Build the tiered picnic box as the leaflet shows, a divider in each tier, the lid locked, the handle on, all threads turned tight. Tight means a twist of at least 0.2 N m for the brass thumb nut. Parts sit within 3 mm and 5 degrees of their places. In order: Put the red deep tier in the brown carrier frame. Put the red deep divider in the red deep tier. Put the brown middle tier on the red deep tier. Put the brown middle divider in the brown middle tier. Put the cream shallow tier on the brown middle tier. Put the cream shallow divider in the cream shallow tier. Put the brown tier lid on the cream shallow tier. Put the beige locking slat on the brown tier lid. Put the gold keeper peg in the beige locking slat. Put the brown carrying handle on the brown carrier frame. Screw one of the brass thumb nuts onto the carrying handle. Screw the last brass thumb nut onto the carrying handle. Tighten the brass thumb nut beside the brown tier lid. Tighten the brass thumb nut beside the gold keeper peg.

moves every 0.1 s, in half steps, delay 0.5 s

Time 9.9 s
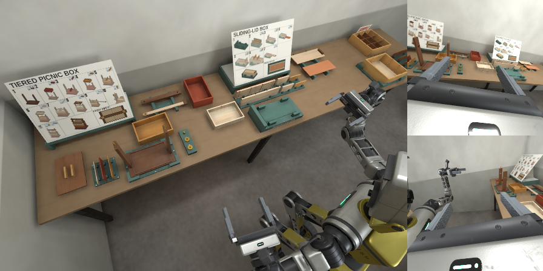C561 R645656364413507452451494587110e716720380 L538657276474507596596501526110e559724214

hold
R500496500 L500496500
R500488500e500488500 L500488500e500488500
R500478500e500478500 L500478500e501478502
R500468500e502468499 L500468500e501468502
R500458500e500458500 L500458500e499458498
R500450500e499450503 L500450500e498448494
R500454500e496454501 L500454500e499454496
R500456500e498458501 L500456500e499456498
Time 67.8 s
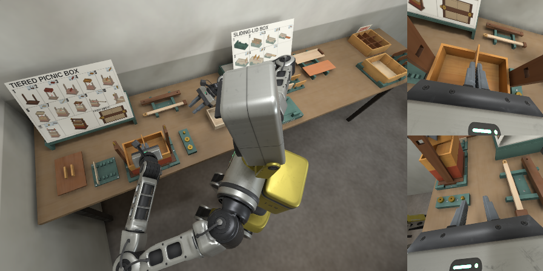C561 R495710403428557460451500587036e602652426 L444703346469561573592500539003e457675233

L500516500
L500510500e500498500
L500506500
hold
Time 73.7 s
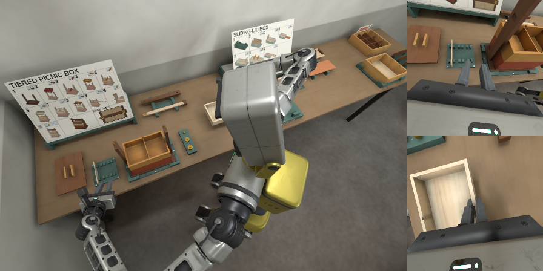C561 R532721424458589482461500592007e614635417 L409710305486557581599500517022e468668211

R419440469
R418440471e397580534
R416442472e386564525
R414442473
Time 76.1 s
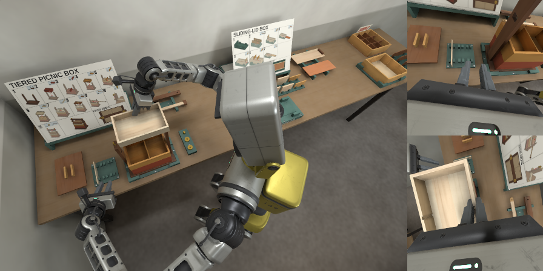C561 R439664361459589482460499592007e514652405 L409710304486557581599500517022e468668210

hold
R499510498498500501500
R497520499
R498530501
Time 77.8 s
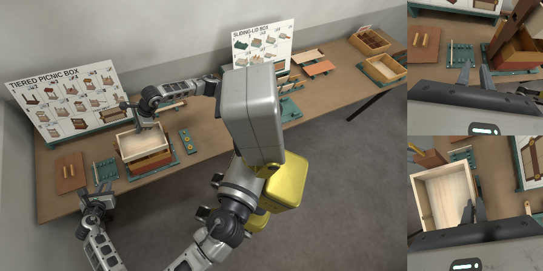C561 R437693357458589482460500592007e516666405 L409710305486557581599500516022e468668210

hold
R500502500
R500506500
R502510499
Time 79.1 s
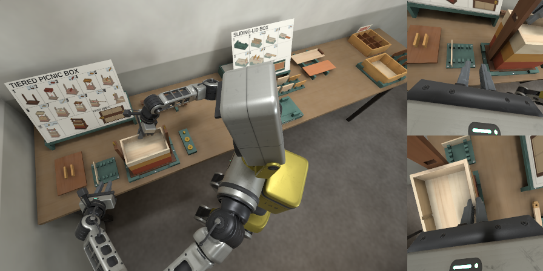C561 R437703357458589482460500592007e518672406 L409710305486557581599500516022e468668210

hold
R500492500 L494502502
R500480500 L486506509500498500500
R500464500 L471514519500492500500
R501450502 L451526530500484500500
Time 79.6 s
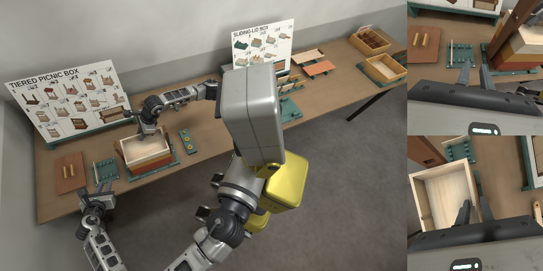C561 R437704357458589482460500592024e518673405 L409710304486557581599500517022e468668210

R501444515498496505528 L437534539500480500500
R501450538494490513500 L428538542498478501500
R503466564490486518500 L432534541498480501500
R504488585487482524500 L444528534500482500500
R502510597486482526500 L459520523500486500500
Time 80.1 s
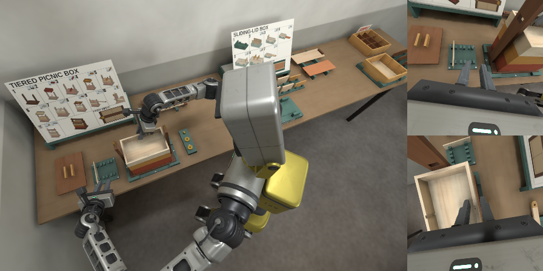C561 R437700357458589482460500592024e517671406 L406712307484557581598500519022e466670213

R502530597483482525500 L473514514500490500500
R503546592485482522500 L486508507
R505556587485484522500 L494504502
R508558582485484522500
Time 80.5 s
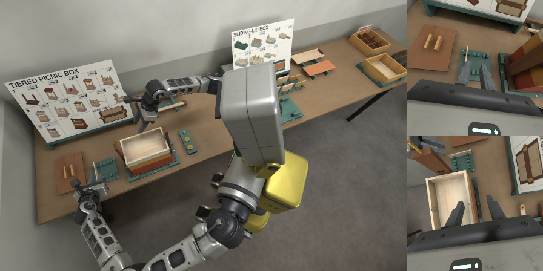C561 R437690362454585477456500590052e522668411 L393718314474557578595500532022e460675226

R511558579486484520500
R509550569487486517500
R506540555488488515500
R504528541491492512500
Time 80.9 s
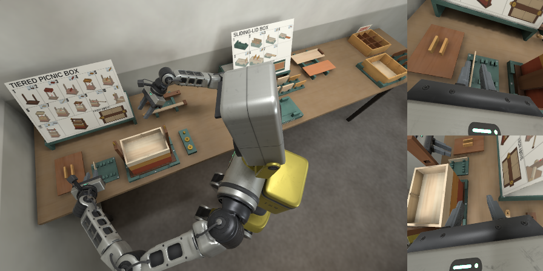C561 R438695385443571459442501582052e538677420 L385722319468557575592500540022e458677233

R503518527496494506500
R500508513499496503500
R499502504
hold
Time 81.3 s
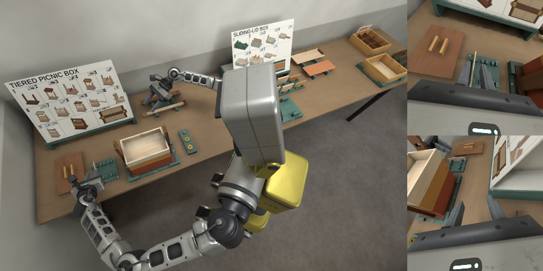C561 R440707402438556445434501575052e544685419 L385722319467557575592500540022e457677233

R500500500
hold
L499504503
L498512507
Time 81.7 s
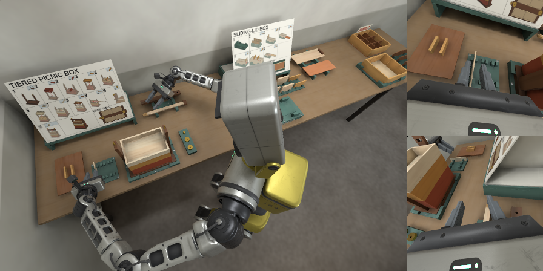C561 R441711409438550439430500571052e543686418 L385723319467557575592500540022e457677233

L498524511
L495536515
L493540517
L491538518
L494532513
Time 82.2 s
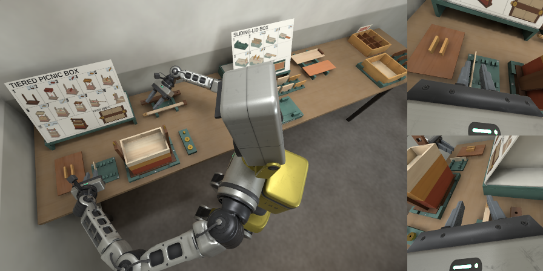C561 R441711409438550439430500571052e543686418 L385723320467557575592500540022e457677233

L495522510
L498512505
hold
hold
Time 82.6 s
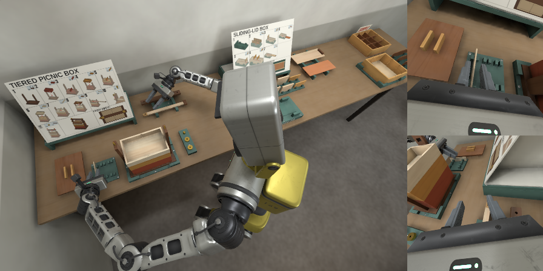C561 R441711409438550439430500571052e543686418 L384730323468557575592499540022e457681238

hold
L500500500498500501478
hold
hold
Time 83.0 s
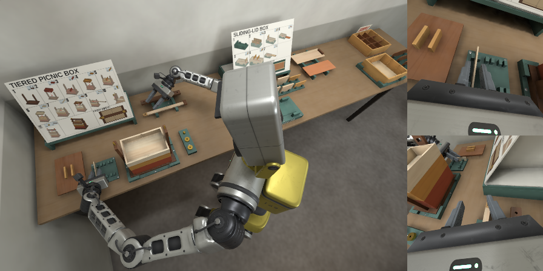C561 R441711409438550439430500571052e543686418 L383735325468557575592500540022e457684243

hold
L500494500
L500482500
L500460500
L500434500
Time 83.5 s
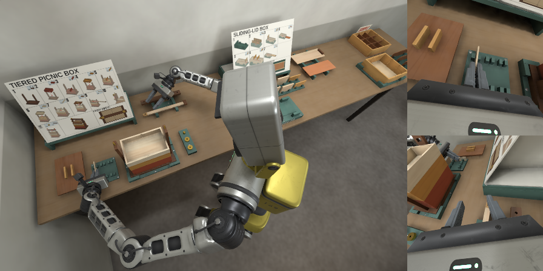C561 R441711409438550439430500571052e543686418 L383735325467558575592500540003e457683243

L504414501
L509400501e492438465
L518392502
L525390504
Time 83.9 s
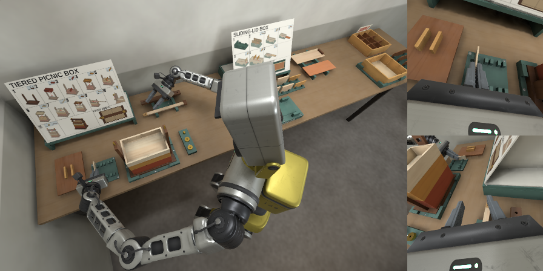C561 R441711409438550439430500571052e543686418 L383732325467558575592500540003e457683242

L532396506
L541398507
L550402510
L557406512
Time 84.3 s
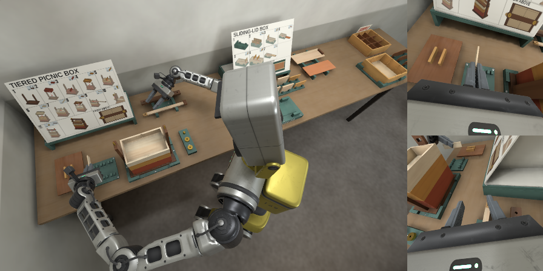C561 R441711409438550439430500571052e543686418 L384713325467558575592500540003e455672236

L566414513
L574420517
L581430520
L589442524
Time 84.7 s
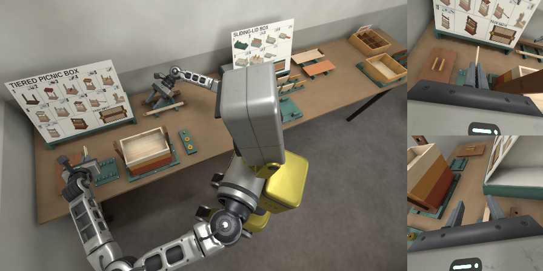C561 R441711409438550439430500571052e543686418 L392690326467558575592500540003e455660229

L594466526
L597494530e501482502
L590528534
L580558536
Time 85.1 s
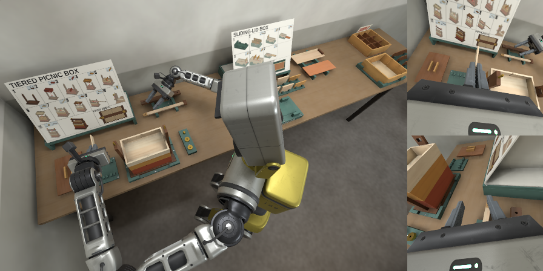C561 R441711409438550439430500571052e543686418 L405673329467558575592500540003e457652225

L565578534
L549582536
L537578534
L526564527
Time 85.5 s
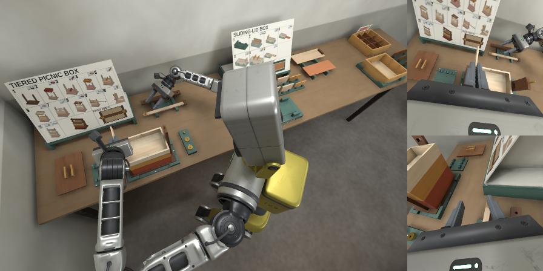C561 R441711409438550439430500571052e543686418 L428666335467558575592501540003e457647224

L515548520
L509532514
L505518507
hold
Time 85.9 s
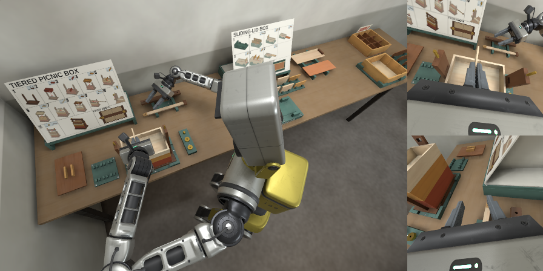C561 R441711409438550439430500571052e543686418 L441683343467558575592500540003e455653229

hold
hold
L497500499510500505500
L499504498520498508500e512526479
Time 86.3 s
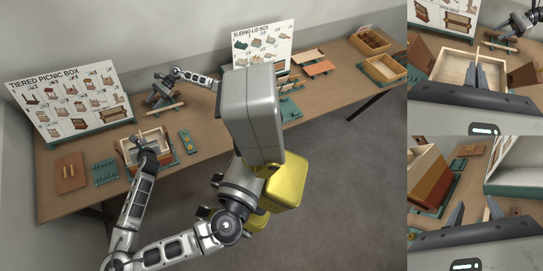C561 R441711409438550439430500571052e543686418 L444692347467558575592500540003e453660234

L501510497515500505500
L502514499
L499510498
L501506496
L501506497495500498500
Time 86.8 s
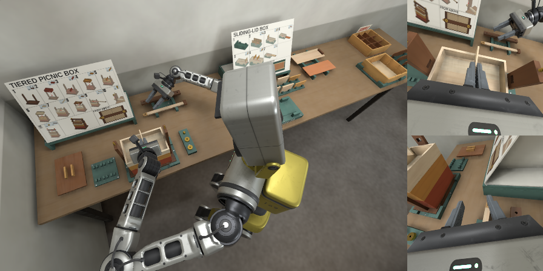C561 R441711409438550439430500571052e543686418 L444692347466555576592500540003e454661233

L500512500488500496500
L499516503488500496500
L499520503490500495500
L499524503
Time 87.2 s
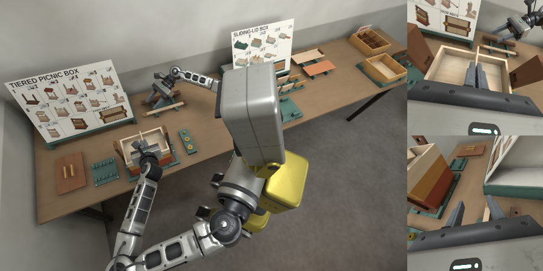C561 R441711409438550439430500571052e543686418 L444695346465549580592500540003e455665231

L501526502
L500520500
L500512500
hold
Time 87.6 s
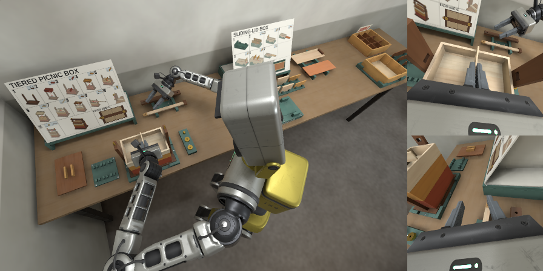C561 R441711409438550439430500571052e543686418 L444697346466555576592500540003e454663232

L500502500
hold
hold
L500502500500498500514
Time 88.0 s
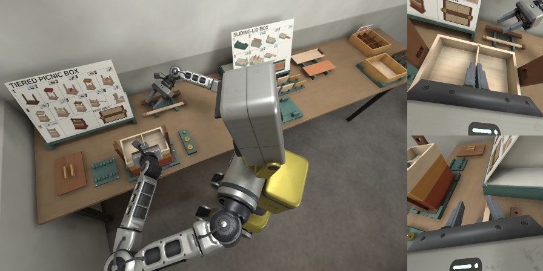C561 R441711409438550439430500571052e543686418 L444702346467557575592500540003e454665234

hold
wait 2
R501496496500502500500 L499494498
R500490489500504500500 L502484493
R504480475501506497500 L506470487500502500500e501476485
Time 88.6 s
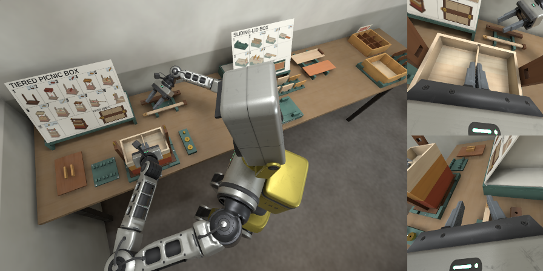C561 R441711409438550439430500571052e543686418 L444702346467558575591500541008e454666234

R507466459503510497500e529504511 L510456482e503466480
R510454444503516497500 L503450471500496500540e506468475
R512444432503518497500 L491452461500488500540e510470469
R513442428502518495500 L471458447500480500540e517476458
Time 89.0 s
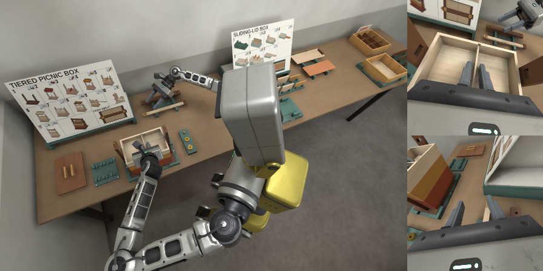C561 R441711408438550440430500572052e543686418 L444702346467558575591500541017e454666234

R512444430502518495500 L451464432498472501523
R510450439502516495500 L439472422497466499500
R509460452501512496500 L434476419499464498500
R505472466501508497500 L431478418500464500500
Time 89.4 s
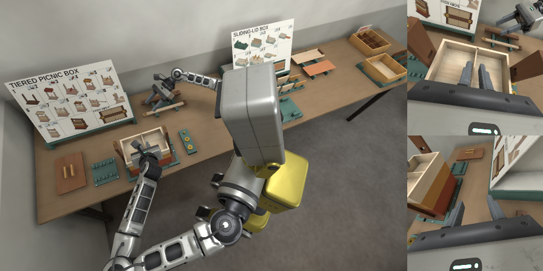C561 R442704400434552446436500577052e549686420 L445694342466557575591500541029e455660229

R503484478501504497500 L430480416500464500500
R502490487499502498500 L430484414500464500500e527488467
R501496496 L430484414497464499500e522484471
L432484414497464499500
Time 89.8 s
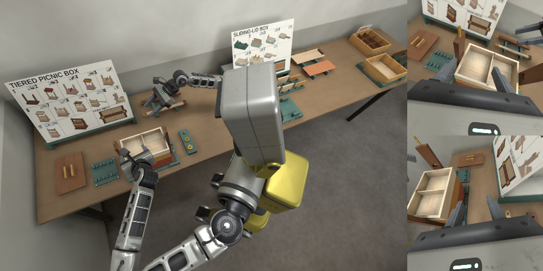C561 R444692385430556456447500585052e551682423 L436686328452558566581500558080e459656220

L435486410500464500500
L438486407500464500500
L442486406500464500500
L446484407500464500500
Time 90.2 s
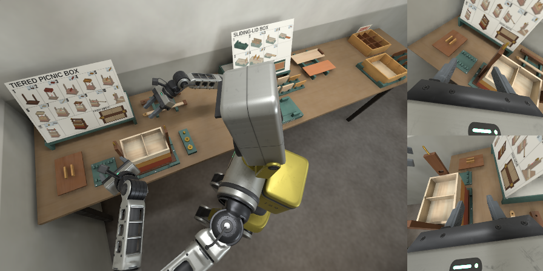C561 R445688380429558460451500587052e549680423 L423682312438558553565500576080e466654211

L451484403499464498500
L457484401499464498500
L463482401498464501500
L468480403498464501500
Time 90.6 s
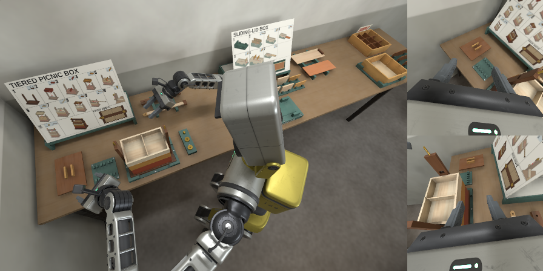C561 R445687380429557460451500587052e549680423 L406678290426559532539500592080e471652205

L472480408500466500500
L477480421500470500500
L479482435500474500500
L484486455500480500500
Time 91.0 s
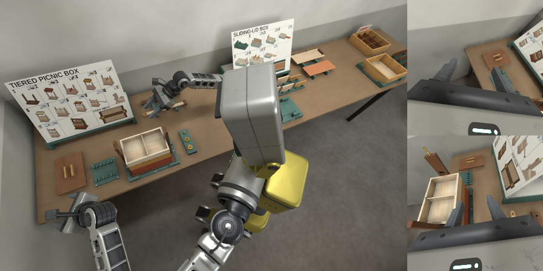C561 R445687380429557460451500587052e549680423 L395674269421560511513500599080e475652201

L490492472499488498500
L495496485500494500500
L498498494
hold
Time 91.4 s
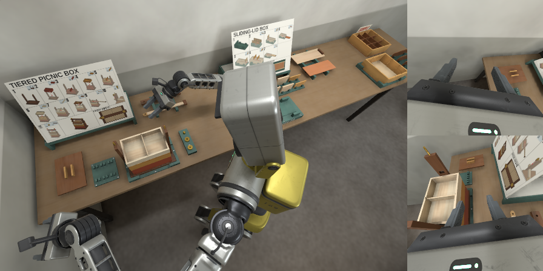C561 R445687380429557460451500587052e549680423 L389671251420560493491500600080e477651200

hold
B500500499
B500500492
B500500480
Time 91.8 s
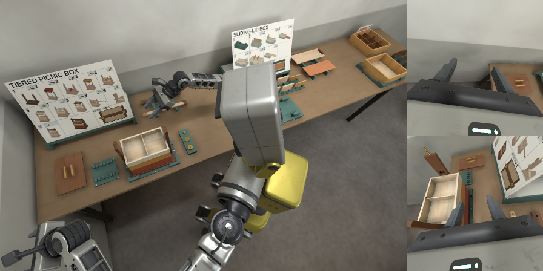C561 R445687380429557460451500587052e549680423 L386668242422560482478500598080e476651200

R501500502 L499500503 B500500466
L499500504 B500500452
B500500442
R503500501 B500500434
R503500501500502500500 L501500502 B500500429
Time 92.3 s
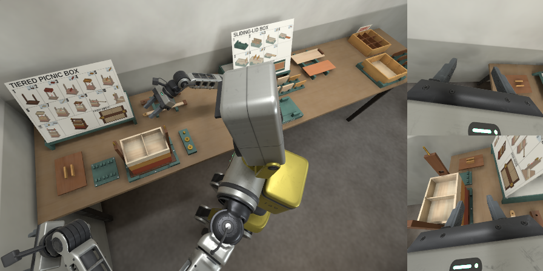C561 R446687381428558460452500588052e550680423 L385668243422560483479500598080e476651201

B500500428
Le499494503 B500500430
B500500434
L500498500 B500500441
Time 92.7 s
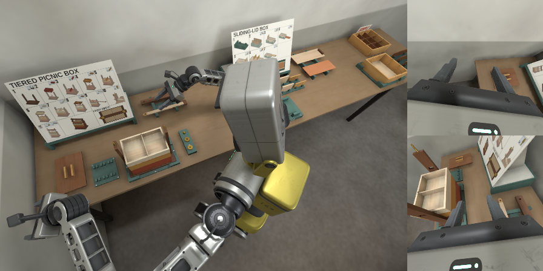C561 R455687393424558469462500592052e567680423 L380668263421560492490500599080e462651213

B500500451
L499500498 B500500464
R497500499 L499500496 B500500478
hold
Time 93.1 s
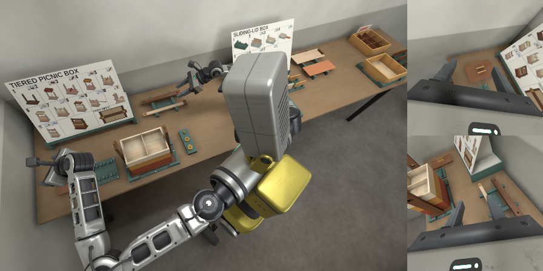C561 R480687415419557488486500599052e593680419 L376668308421560511514500599080e445651236

R497500499500498500500 L499500496
R497500499
hold
hold
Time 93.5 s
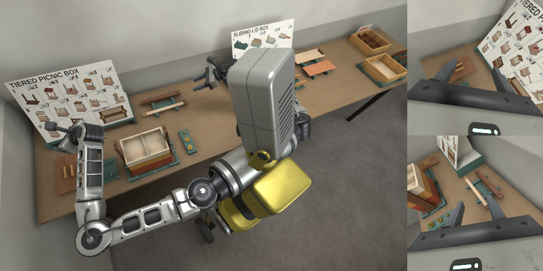C561 R499687426418557501501500600052e610680412 L379668335423560523528500596080e436651254

hold
hold
L495508498500496500500
L485520495500492500500
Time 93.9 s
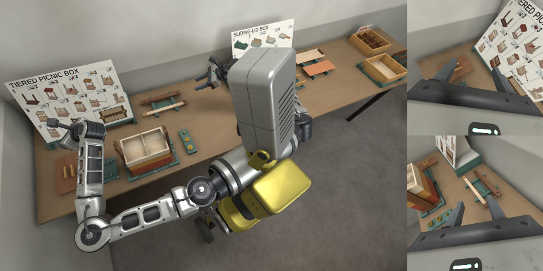C561 R500687426418557501501500600052e611680412 L379668337424560524530500595080e436651255

L473540488500484500500
L462556483500478500500
L452570477499472498500
L447578470499468498500
L448582467500466500500
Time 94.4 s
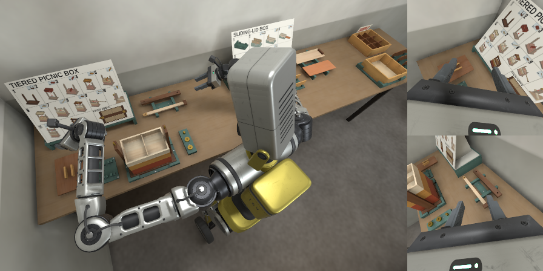C561 R500687427418557501501500600052e611680412 L379669337423560523529500596080e436651255

L452584466500468500500
L463590468500468500500
L474596475500468500500
L487594488500468500500e493524553
